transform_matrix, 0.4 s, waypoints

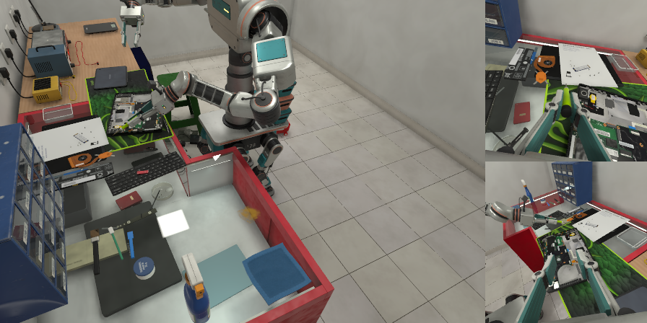R 534 -121 1048, 32 80 -50, 93 -37 0, 42. L 627 278 892, 84 -13 -52, -15 -99 1, 13. Camera 670 1339 1595, -33 -65 -68, -90 43 3
right matrix: 0.191 0.928 0.321 0.534 0.464 -0.373 0.803 -0.121 0.865 -0.004 -0.502 1.048; gripper: 0.042
left matrix: 0.514 -0.149 0.845 0.627 -0.071 -0.989 -0.131 0.278 0.855 0.008 -0.519 0.892; gripper: 0.013

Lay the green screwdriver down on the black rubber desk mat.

right matrix: 0.191 0.928 0.321 0.534 0.464 -0.374 0.803 -0.121 0.865 -0.004 -0.502 1.047
left matrix: 0.494 -0.160 0.854 0.628 -0.077 -0.987 -0.140 0.279 0.866 0.003 -0.500 0.853; gripper: 0.000
